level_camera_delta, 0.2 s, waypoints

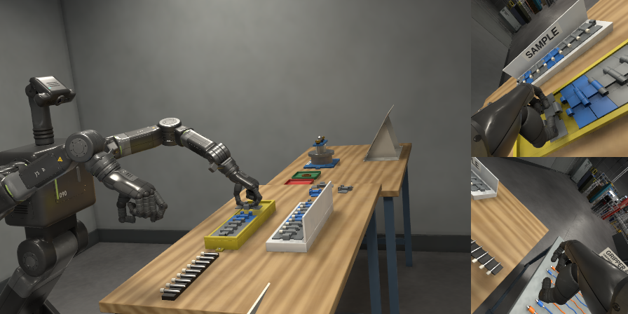R -251 348 1176, 0 100 0, 98 0 -19, 21, tips 17 22 106, 17 73 107, 6 44 74, -10 40 66, -22 39 60. L -6 528 1861, 0 100 -1, -94 1 35, 8, tips 17 -30 107, 19 -62 108, 6 -45 62, -10 -43 56, -22 -42 50. Base. Camera 580, -2 18 98, 99 11 0

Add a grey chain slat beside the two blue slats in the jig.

R500500500500500500501t500500500i500500500m500501500r500500501l500500500 L500511501496498500492t500493497i500508496m500500500r500501500l500500500 B500500500
